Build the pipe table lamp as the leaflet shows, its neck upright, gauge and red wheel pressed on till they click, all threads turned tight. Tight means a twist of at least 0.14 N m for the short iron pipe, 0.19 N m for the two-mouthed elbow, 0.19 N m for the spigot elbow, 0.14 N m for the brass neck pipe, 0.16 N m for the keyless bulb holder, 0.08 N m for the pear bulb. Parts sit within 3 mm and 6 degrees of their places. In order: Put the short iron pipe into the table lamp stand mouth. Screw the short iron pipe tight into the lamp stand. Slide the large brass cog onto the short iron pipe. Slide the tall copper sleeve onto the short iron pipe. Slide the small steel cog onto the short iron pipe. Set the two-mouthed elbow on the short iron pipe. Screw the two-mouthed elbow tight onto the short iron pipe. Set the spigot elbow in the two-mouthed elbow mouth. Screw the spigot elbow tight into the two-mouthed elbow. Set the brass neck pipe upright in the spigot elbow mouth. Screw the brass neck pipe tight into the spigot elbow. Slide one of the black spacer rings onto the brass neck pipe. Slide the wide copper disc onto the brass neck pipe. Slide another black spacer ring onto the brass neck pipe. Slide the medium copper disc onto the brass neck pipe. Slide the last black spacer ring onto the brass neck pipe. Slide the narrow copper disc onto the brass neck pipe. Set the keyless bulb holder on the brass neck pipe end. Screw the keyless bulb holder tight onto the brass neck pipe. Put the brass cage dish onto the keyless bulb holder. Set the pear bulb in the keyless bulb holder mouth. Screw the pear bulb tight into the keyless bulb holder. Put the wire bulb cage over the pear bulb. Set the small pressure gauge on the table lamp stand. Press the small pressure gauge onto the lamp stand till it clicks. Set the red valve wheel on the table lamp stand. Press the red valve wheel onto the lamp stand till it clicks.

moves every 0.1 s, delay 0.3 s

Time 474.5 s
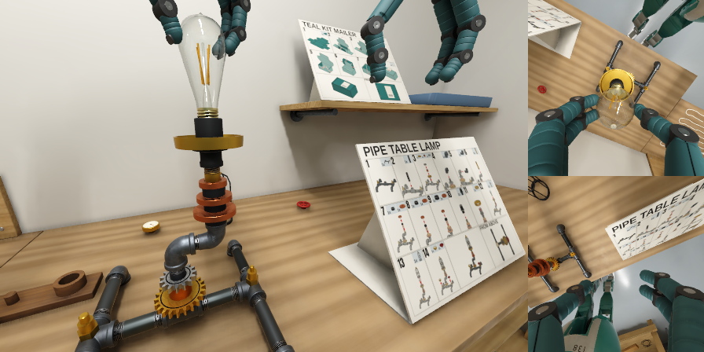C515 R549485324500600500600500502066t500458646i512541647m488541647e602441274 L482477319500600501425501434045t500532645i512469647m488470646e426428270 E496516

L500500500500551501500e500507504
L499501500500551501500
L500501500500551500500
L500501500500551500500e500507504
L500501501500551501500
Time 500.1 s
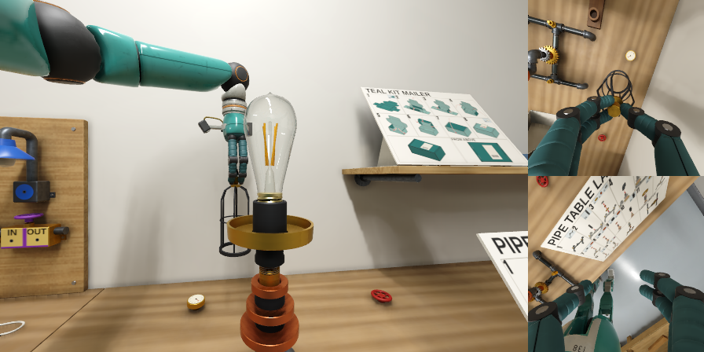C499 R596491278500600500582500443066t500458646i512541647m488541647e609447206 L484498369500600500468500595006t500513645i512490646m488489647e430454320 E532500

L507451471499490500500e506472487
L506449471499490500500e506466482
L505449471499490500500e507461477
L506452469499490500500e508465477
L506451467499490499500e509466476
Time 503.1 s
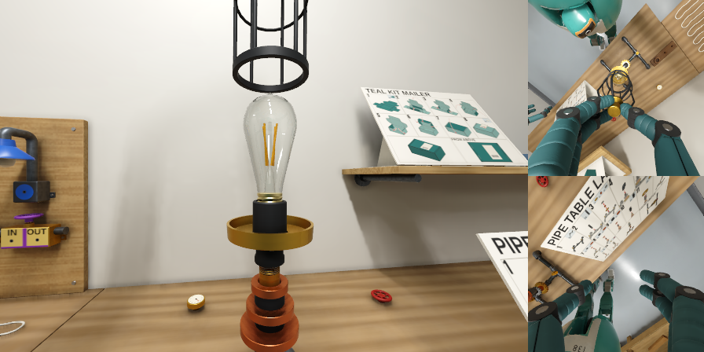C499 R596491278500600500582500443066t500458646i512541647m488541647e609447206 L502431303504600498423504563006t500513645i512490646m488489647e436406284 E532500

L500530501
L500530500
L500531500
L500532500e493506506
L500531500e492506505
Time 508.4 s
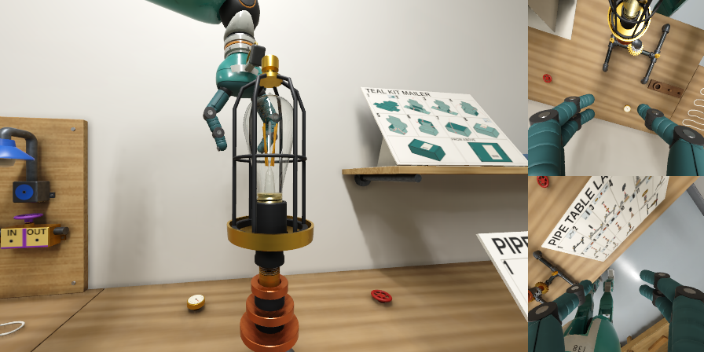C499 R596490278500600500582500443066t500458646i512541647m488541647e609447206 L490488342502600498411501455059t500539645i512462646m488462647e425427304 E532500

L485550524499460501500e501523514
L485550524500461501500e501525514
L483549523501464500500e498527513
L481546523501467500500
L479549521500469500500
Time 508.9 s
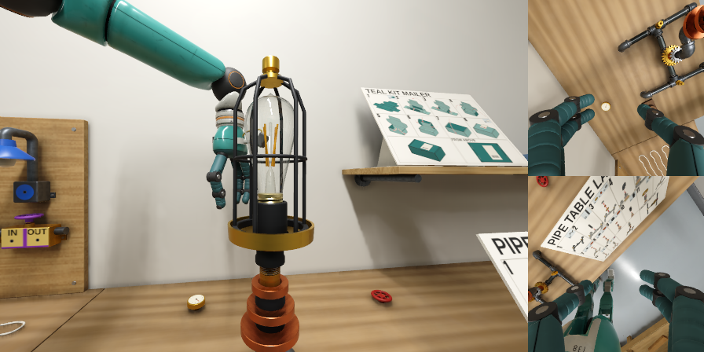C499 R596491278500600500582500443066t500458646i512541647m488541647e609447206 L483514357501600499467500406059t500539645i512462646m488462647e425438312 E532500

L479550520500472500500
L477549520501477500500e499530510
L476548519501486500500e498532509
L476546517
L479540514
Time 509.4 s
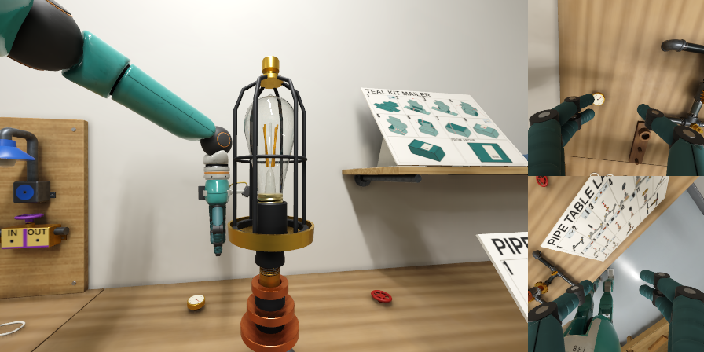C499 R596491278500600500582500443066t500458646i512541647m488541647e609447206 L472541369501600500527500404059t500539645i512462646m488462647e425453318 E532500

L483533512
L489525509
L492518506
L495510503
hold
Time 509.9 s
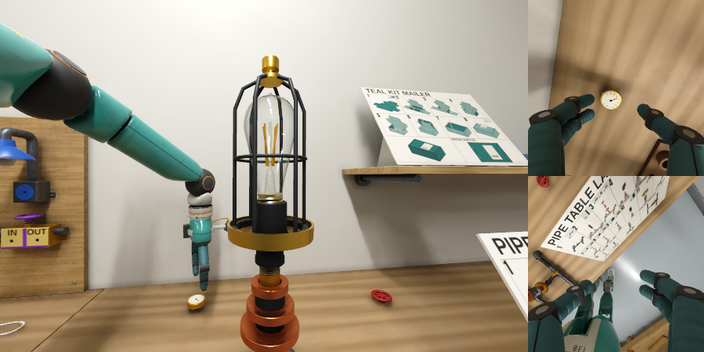C499 R596491278500600500582500443066t500458646i512541647m488541647e609447206 L460564377501600500539500408059t500539645i512462646m488462647e425469322 E532500

hold
hold
hold
hold
L500501499
hold
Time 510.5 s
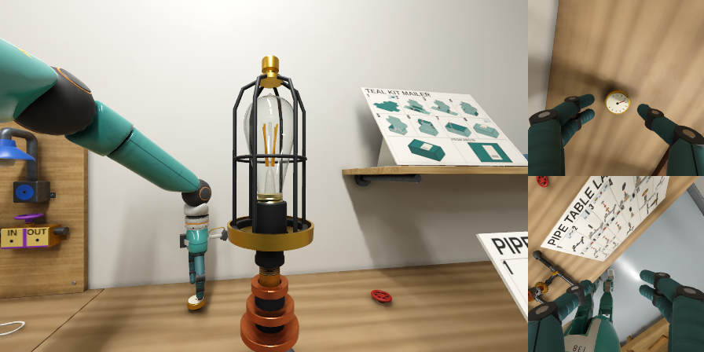C499 R596491278500600500582500443066t500458646i512541647m488541647e609447206 L458569379501600501539501408059t500539645i512462646m488462647e425473322 E532500

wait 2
L498509498499499501500
L497518496
L498520497
L499515499
L500509500
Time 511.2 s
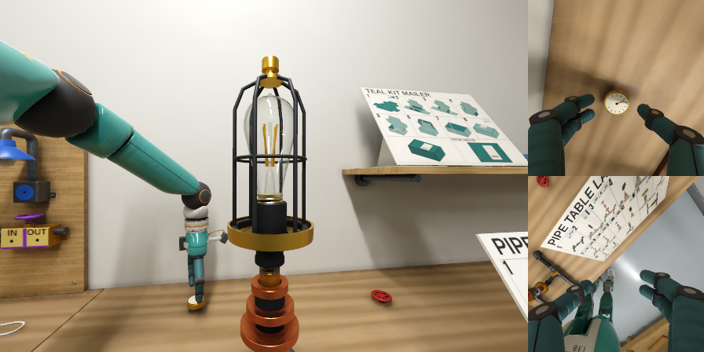C499 R596491278500600500582500443066t500458646i512541647m488541647e609447206 L458572378500600500539500408059t500539645i512462646m488462647e426474323 E532500

Le504500501
hold
hold
hold
L499501500t500496500i500504500m500504500
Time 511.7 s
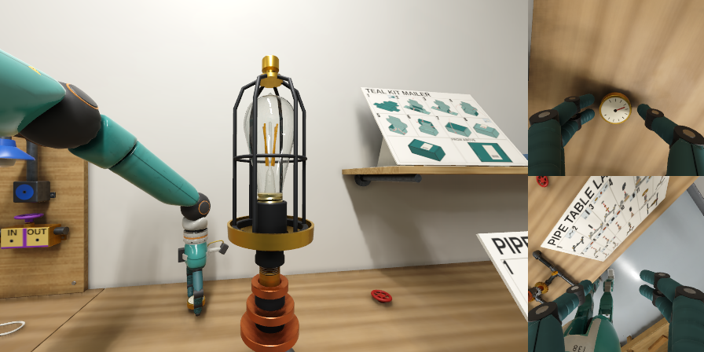C499 R596491278500600500582500443066t500458646i512541647m488541647e609447206 L457578378500600500539500408059t500539645i512462646m488462647e427478323 E532500

Lt500495500i500505500m500505500
Li500505500m500505500
Lt500496500i500505500m500505500
Lt500496500i500505500m500505500
Lt500496500i500505500m500505500
Lt500496500i500505500m500505500
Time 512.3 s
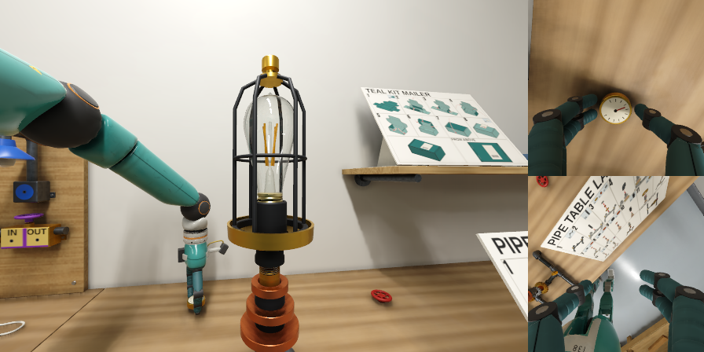C499 R596491278500600500582500443066t500458646i512541647m488541647e609447206 L457578378500600500539500408050t500534645i512467647m488467647e427478323 E532500

Lt500496500i500505500m500505500
Lt500496500i500505500m500505500
Lt500501500i500501500m500501500
Lt500493498i500505498m500506498
Lt500484496i500511497m500511497
Lt500477492i500516495m500516495
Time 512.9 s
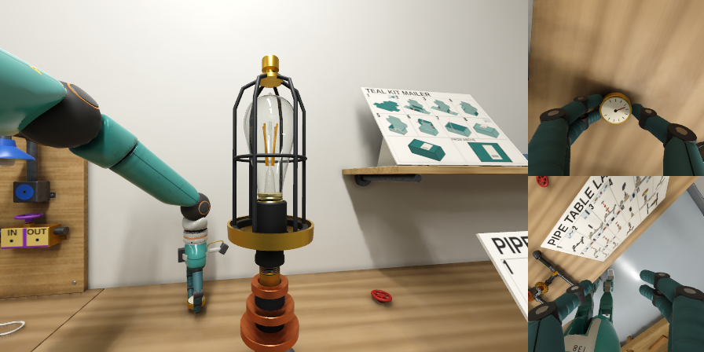C499 R596491278500600500582500443066t500458646i512541647m488541647e609447206 L457578378500600500539500408038t500529645i512474647m488474647e427478323 E532500

Lt500479493
Lt500479493i500517495m500517495
hold
hold
L500494499
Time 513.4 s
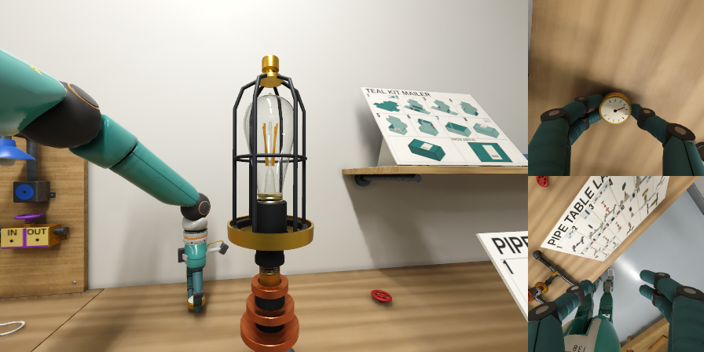C499 R596491278500600500582500443066t500458646i512541647m488541647e609447206 L457578378500600500539500408035t500527645i512475646m488475646e427478323 E532500

L500486499500501500500
L501474499500504500500
L503466497500508500500
L506466492500512500500
L510469486500515500500
L518473477500518501500e494475495
L524476470500520501500e497475494
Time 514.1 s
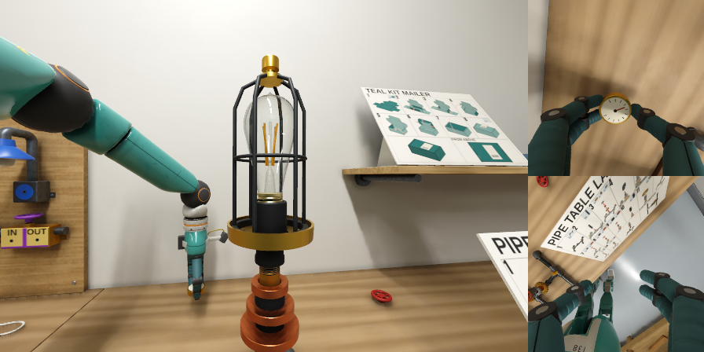C499 R596491278500600500582500443066t500458646i512541647m488541647e609447206 L458568377500600500534500406035t500527645i512475646m488475646e424471322 E532500

L526478466499520500500e497479494
L526477466499518500500e498481494
L519484473499513500500e500487496
L514489482500508500500
L507494491500504500500
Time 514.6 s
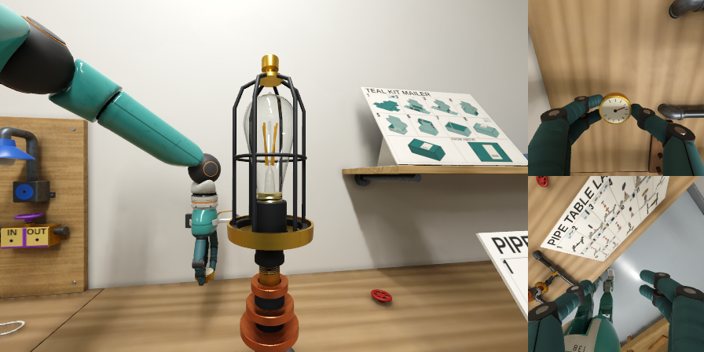C499 R596490278500600500582500443066t500458646i512541647m488541647e609447206 L468553364500600501501501400035t500527645i512475646m488475646e420458319 E532500

hold
hold
hold
B500500502
B500498508
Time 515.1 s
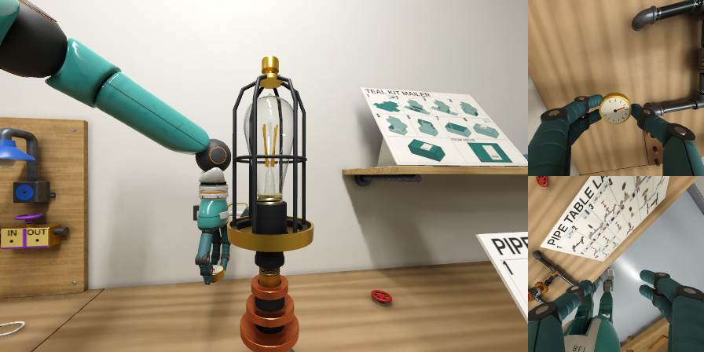C499 R596491278500600500582500443066t500458646i512541647m488541647e609447206 L474548355499600500486500401035t500527645i512475646m488475646e420454318 E532500

B501497518
B501495528
B501494536
B501492544
B502491552
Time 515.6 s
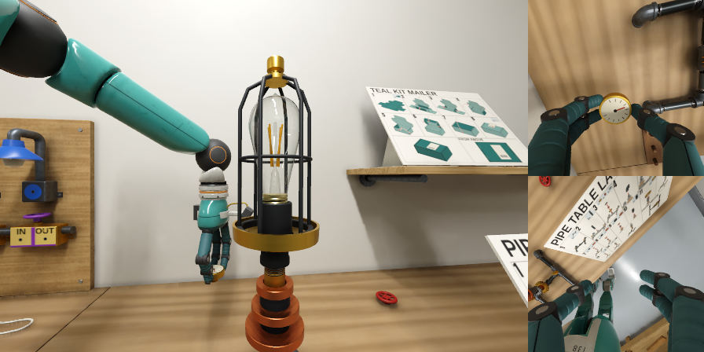C499 R596491278500600500582500443066t500458646i512541647m488541647e609447206 L474548355500600500486500401035t500527645i512475646m488475646e420454318 E532500

B503490559
B503489565
B503488571
B503487575
B503486578
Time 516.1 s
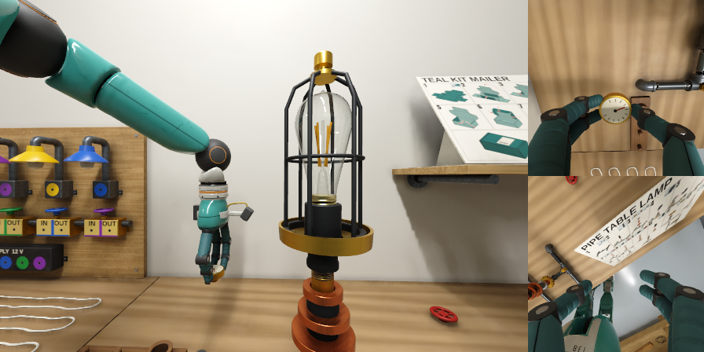C499 R596491278500600500582500443066t500458646i512541647m488541647e609447206 L474548355500600500486500401035t500527645i512475646m488475646e420454318 E532500

B503486581
B503486582
B503486580
L500500500 B503486580
B503487577
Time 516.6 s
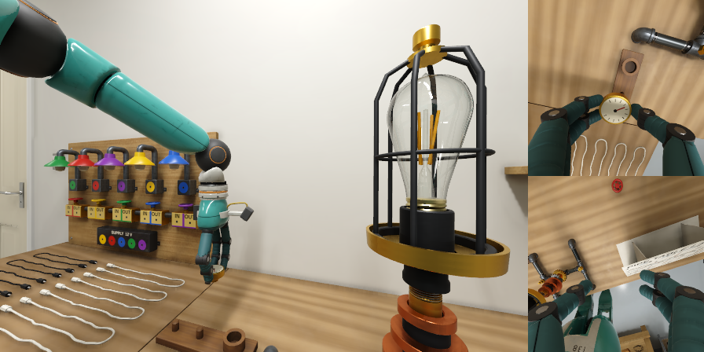C499 R596491278500600500582500443066t500458646i512541647m488541647e609447206 L474548355500600500486500401035t500527645i512475646m488475646e420454318 E532500

B503488573
B503488569
B503489565
B502490558
B502492550
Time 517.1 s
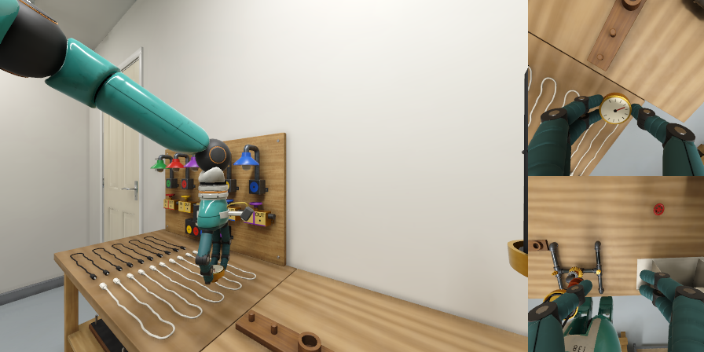C499 R596491278500600500582500443066t500458646i512541647m488541647e609447206 L474548355500600500486500401035t500527645i512475646m488475646e420454318 E532500

B502493542
B501494534
B500495526
B500497516
B500499507
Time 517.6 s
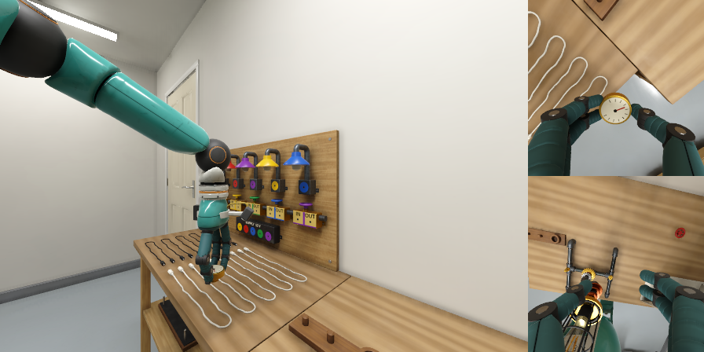C499 R596491278500600500582500443066t500458646i512541647m488541647e609447206 L474548355500600500486500401035t500527645i512475646m488475646e420454318 E532500

hold
hold
hold
hold
E493505
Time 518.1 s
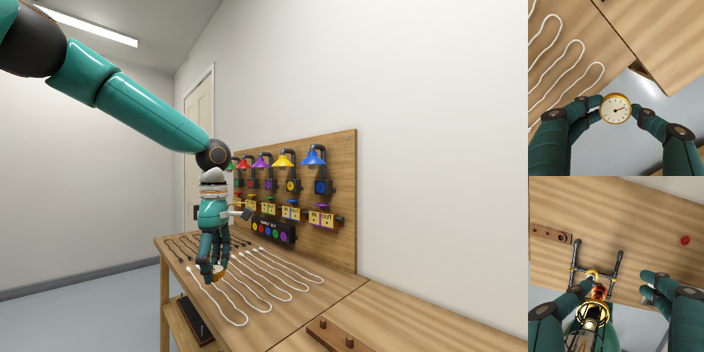C499 R596491278500600500582500443066t500458646i512541647m488541647e609447206 L474548355500600500486500401035t500527645i512475646m488475646e420454318 E532500

E472525
E440555
E407586
E382608
E372617
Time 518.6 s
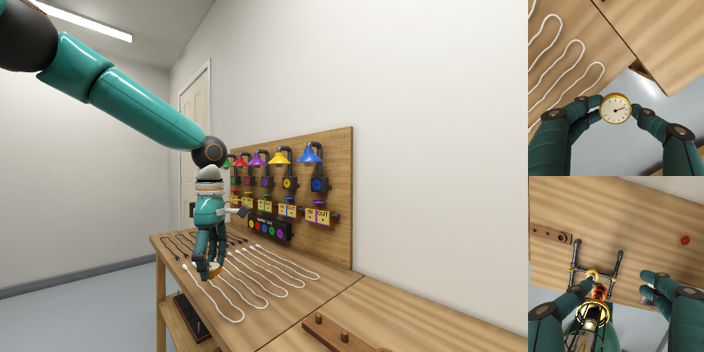C501 R594490281500600500584500445066t500458646i512541647m488541647e609447209 L470548354500600500490500401035t500527645i512475646m488475646e417453315 E530502

E379610
E402590
E436558
hold
hold
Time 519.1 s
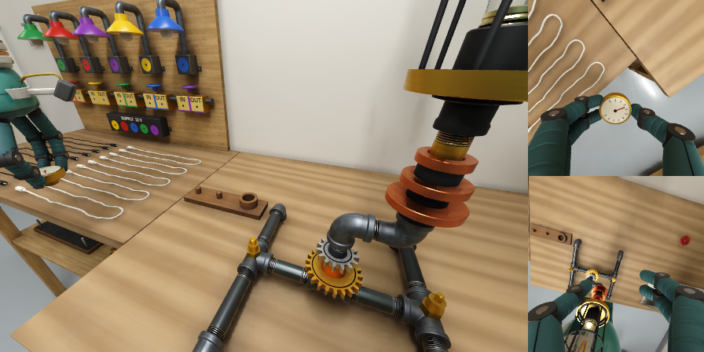C531 R550479325500600500600500500066t500458646i512541647m488541647e602435273 L406536317500600500546500411035t500527645i512475646m488475646e384442256 E497532

hold
hold
hold
hold
L511496501501508500500
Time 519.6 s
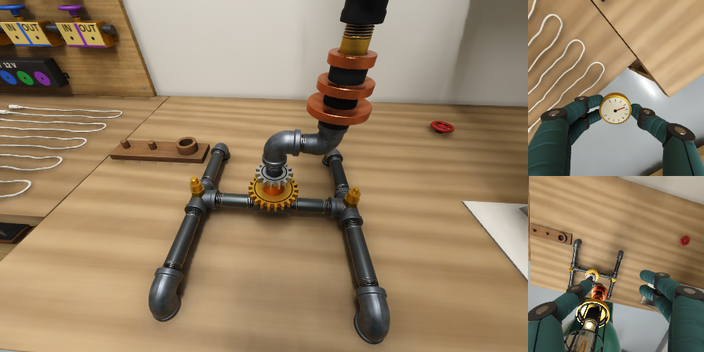C543 R528475335500600500598500522066t500458646i512541647m488541647e590431296 L389532296500600500564500423035t500527645i512475646m488475646e381438232 E484544

L523495502501517500500
L534496503500529500500
L541498503499539501500
L543498503500545501500e510497515
L541497503500547500500e511496515
L539497503500548500500e510499515
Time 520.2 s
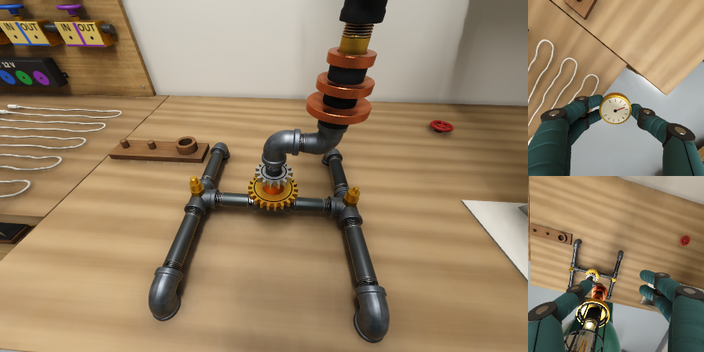C543 R528475335500600500598500522066t500458646i512541647m488541647e590431296 L398531297500600501544501410035t500527645i512475646m488475646e382437233 E484544

L537498503500548500500e510502515
L535499503499547500500e510502515
L535498503500548500500e511502515
L535499502500548500500e511503516
L533497503500548500500e512502515
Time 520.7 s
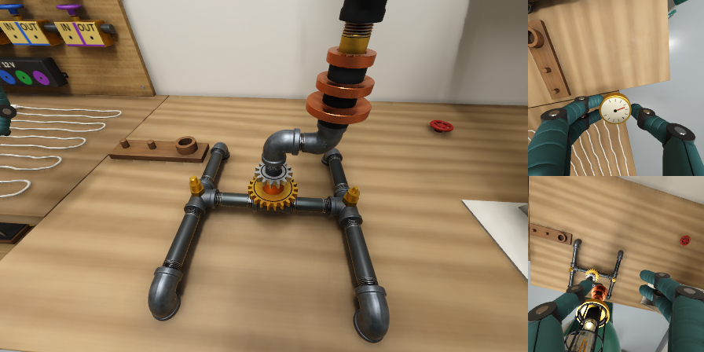C543 R528475335500600500598500522066t500458646i512541647m488541647e590431296 L420530299499600501458500409035t500527645i512475646m488475646e387436241 E484544

L533498502500548500500e513503516
L534497503500548500500e515503516
L535499502500548500500e516505517
L535498503500548500500e517504516
L536499502500548500500e519505518
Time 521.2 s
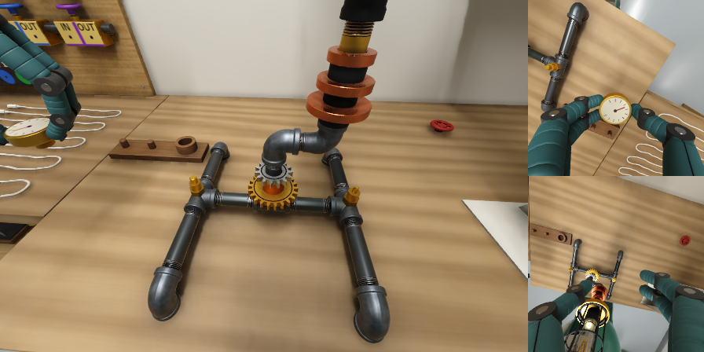C543 R528475335500600500597500522066t500458646i512541647m488541647e590431296 L439528300500600501403500476035t500527645i512475646m488475646e394437249 E484544

L537498503500548500500e521505518
L539501503500548500500e523507519
L540504504501547500500e525509519
L534513503500540500500e523514518
L525519502500533500500e519517514
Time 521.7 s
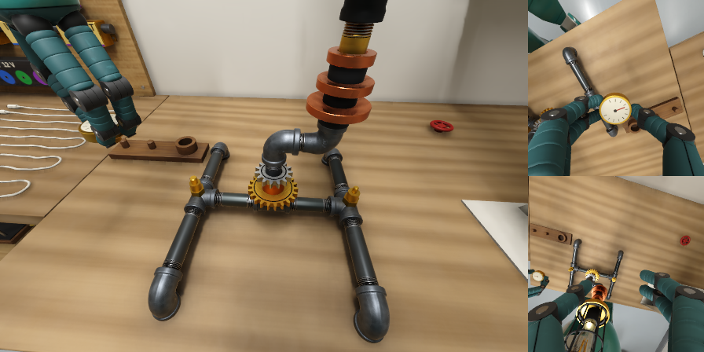C543 R528475335500600500598500522066t500458646i512541647m488541647e590431296 L458528301500600500421500561035t500527645i512475646m488475646e404440259 E484544

L514522501500524500500e512516509
L506518501501516500500
L501511500501508500500
L500504500
hold
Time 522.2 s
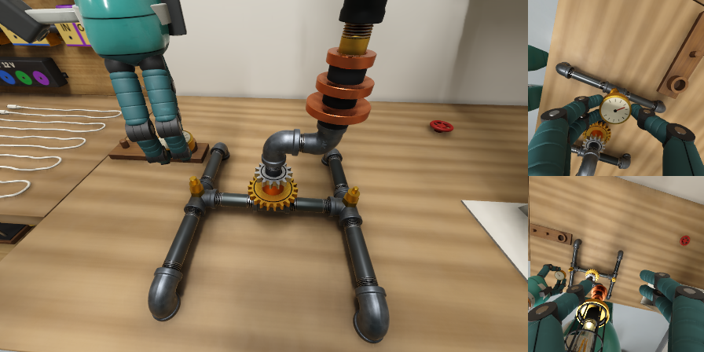C543 R528475335500600500597500522066t500458646i512541647m488541647e590431296 L474535303500600500478500598035t500527645i512475646m488475646e415447267 E484544

hold
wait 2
L500500499
L500501499
hold
L500501500
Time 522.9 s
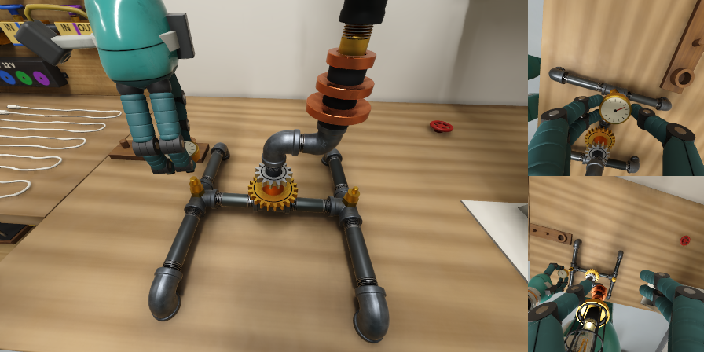C543 R528475335500600500597500522066t500458646i512541647m488541647e590431296 L474538303500600501485499599035t500527645i512475646m488475646e415449267 E484544

hold
hold
L501505500499501500500
L503511500
L503512500
L502510501500500500500
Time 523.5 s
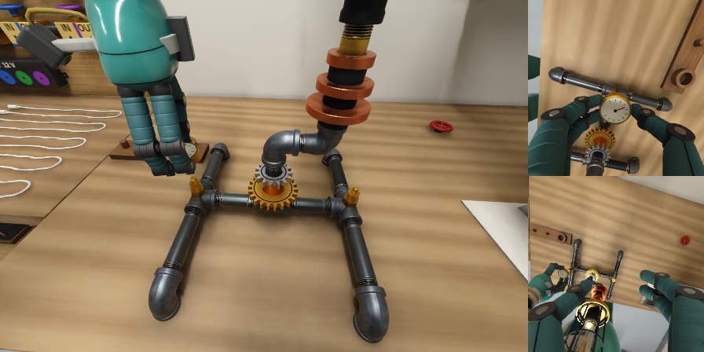C543 R528475335500600500598500522066t500458646i512541647m488541647e590431296 L474539302500600501485499599035t500527645i512475646m488475646e415450267 E484544

hold
L500502500
hold
hold
L500503500500501500500
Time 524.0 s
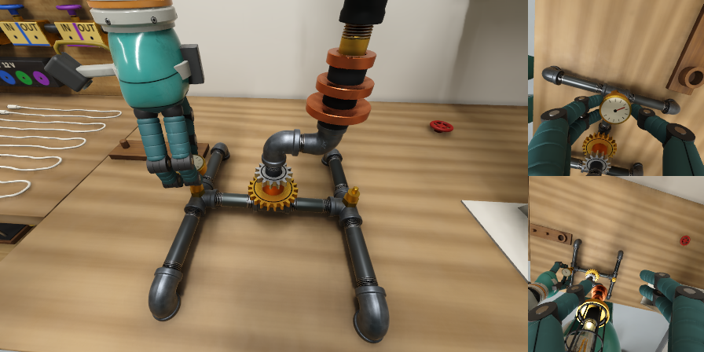C543 R528475335500600500598500522066t500458646i512541647m488541647e590431296 L475544302500600500486500599035t500527645i512475646m488475646e417453269 E484544

L500506500
L501505500
hold
hold
hold
L500500500t500489497i500509498m500509498
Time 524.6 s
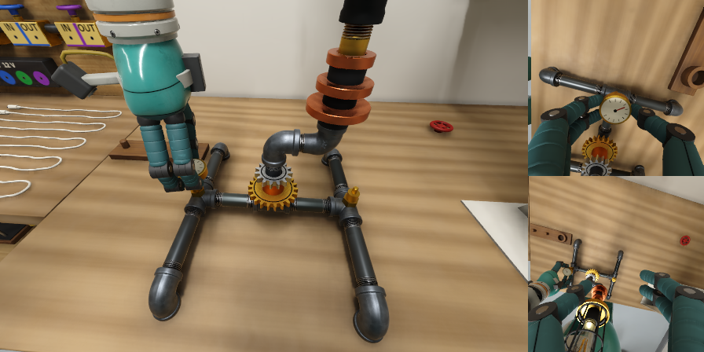C543 R528475335500600500598500522066t500458646i512541647m488541647e590431296 L475546302500600500487500599035t500527645i512475646m488475646e417455269 E484544

Lt500499500i500501500m500501500
Lt500501500i500499500m500499500
Lt500502500i500497500m500497500
Li500498500
hold
L500497500
L500492500i500499500
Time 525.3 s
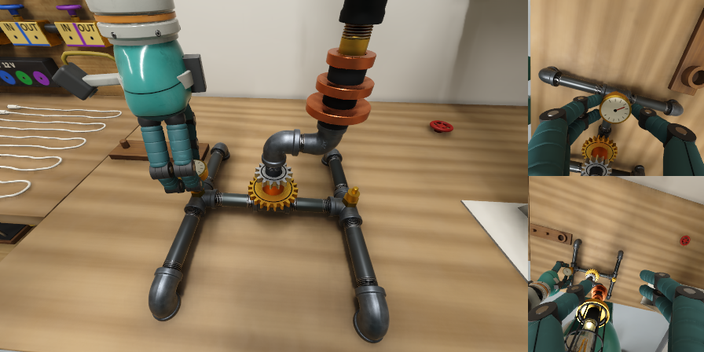C543 R528475335500600500598500522066t500458646i512541647m488541647e590431296 L475546302500600500487500599039t500529645i512473647m488472647e417455269 E484544

L500490500t500501500m500499500
L500491500
L500494500i500499500
hold
hold
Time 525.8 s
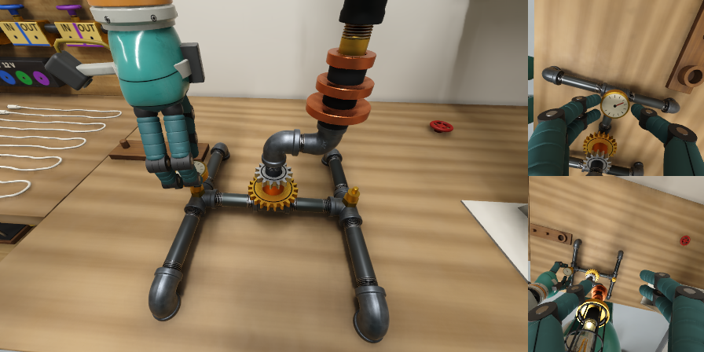C543 R528475335500600500598500522066t500458646i512541647m488541647e590431296 L475543302500600500487500599042t500530645i512471647m488471647e417453268 E484544

Lt500496500i500504500m500504500
Lt500489500i500512500m500512500
Lt500489500i500512500m500512500
Lt500495500i500504500m500504500
Lt500492498i500506498m500506498
Lt500497500i500503500m500504500
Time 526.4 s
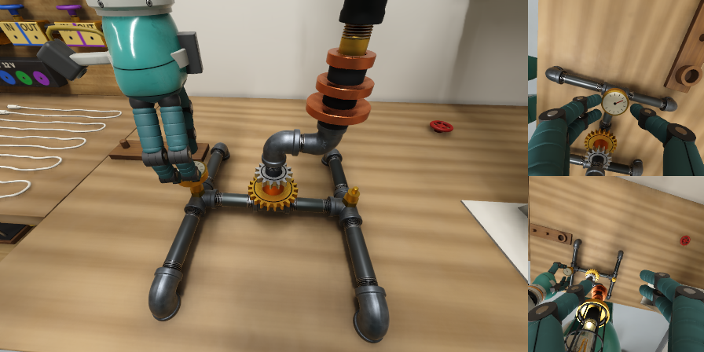C543 R528475335500600500598500522066t500458646i512541647m488541647e590431296 L475542303500600500487500599035t500526645i512474647m488474647e417452268 E484544

Lt500494498i500505498m500506498
Lt500485494i500513496m500513496
Lt500499500i500501500m500501500
Lt500492497i500506498m500507498
L500501500t500508504i500495503m500495503
